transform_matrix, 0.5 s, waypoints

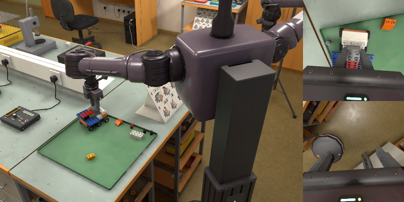R 389 -475 302, 0 0 -100, 0 -100 0, 110. L 523 404 96, 0 0 -100, -91 -42 0, 30. Base. Camera -724 498 970, 78 -25 -57, -32 -95 -3
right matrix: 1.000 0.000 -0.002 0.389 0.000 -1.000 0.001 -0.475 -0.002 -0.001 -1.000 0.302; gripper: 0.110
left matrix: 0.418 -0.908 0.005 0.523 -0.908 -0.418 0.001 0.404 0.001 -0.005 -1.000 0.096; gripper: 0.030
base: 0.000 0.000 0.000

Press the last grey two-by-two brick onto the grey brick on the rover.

right matrix: 1.000 0.000 -0.003 0.388 0.000 -1.000 0.001 -0.476 -0.003 -0.001 -1.000 0.301
left matrix: 0.418 -0.908 0.005 0.521 -0.908 -0.418 0.001 0.405 0.001 -0.005 -1.000 0.082; gripper: 0.001
